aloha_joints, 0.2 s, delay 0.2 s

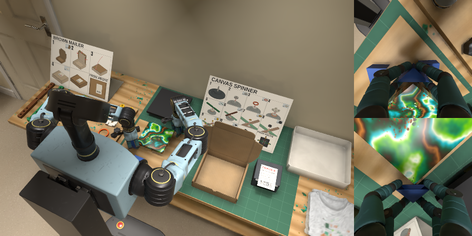R joints 74 10 -97 51 84 -72 -2, 565 -78 39, 0 0 -100, 70 72 0, 41, tips 19 -28 131, 19 29 131, -19 11 131, -19 -11 131. L joints 66 37 -95 109 65 -79 -59, 384 99 41, 0 1 -100, 70 71 0, 7, tips 18 12 130, 19 -10 130, -19 -28 131, -19 28 131. Torso joints 746. Base. Camera -266 -450 1270, 57 26 -78, 42 -91 0
[1.146, 0.643, -1.655, 1.906, 1.128, -1.378, -1.023, 0.06, 0.018, 0.012, 0.130, 0.019, -0.010, 0.130, -0.019, -0.028, 0.131, -0.019, 0.028, 0.131, 1.293, 0.173, -1.700, 0.895, 1.458, -1.264, -0.043, 0.37, 0.019, -0.028, 0.131, 0.019, 0.029, 0.131, -0.019, 0.011, 0.131, -0.019, -0.011, 0.131, 0.746, 0.000, 0.000, 0.000]

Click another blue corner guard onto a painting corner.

[1.148, 0.633, -1.650, 1.890, 1.135, -1.377, -1.031, 0.07, 0.018, 0.015, 0.131, 0.019, -0.009, 0.130, -0.019, -0.029, 0.131, -0.019, 0.029, 0.131, 1.295, 0.176, -1.701, 0.916, 1.454, -1.267, -0.023, 0.37, 0.019, -0.029, 0.131, 0.019, 0.029, 0.131, -0.019, 0.006, 0.129, -0.019, -0.007, 0.129, 0.745, 0.000, 0.000, 0.000]
